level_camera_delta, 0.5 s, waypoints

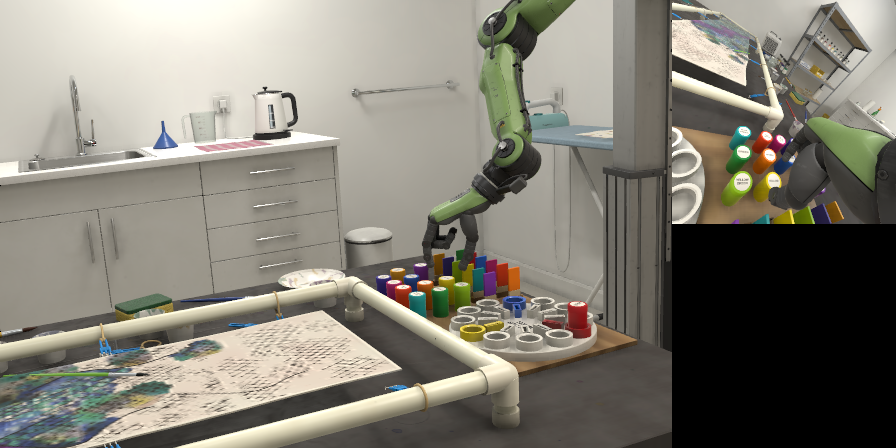R 173 363 1324, -14 99 1, -98 -13 11, 26, tips 15 19 124, 15 75 126, 7 44 74, -10 40 66. Base. Camera 450, -2 21 98, 100 7 0

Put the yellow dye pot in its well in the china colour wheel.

R498510502500505500501t500499500i500500500m500500500r500500499 B500500500
